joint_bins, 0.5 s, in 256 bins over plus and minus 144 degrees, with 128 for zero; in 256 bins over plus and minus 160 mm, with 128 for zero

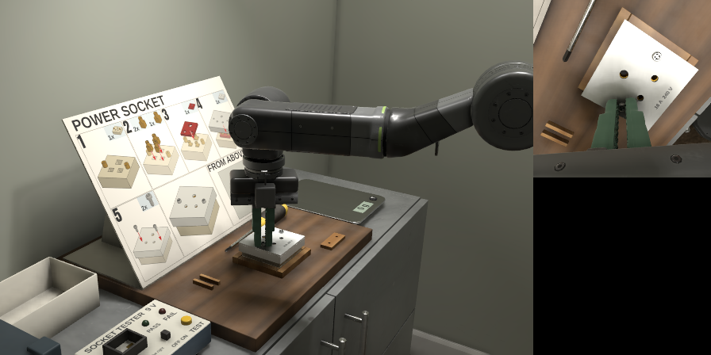R joints -33 52 39 0 88 -113, 658 309 79, 0 0 -100, -56 -83 0, 8. Torso joints 263. Camera -58 892 550, 72 -59 -36, -63 -78 1

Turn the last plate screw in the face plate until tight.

128 128 128 128 128 185 1 128
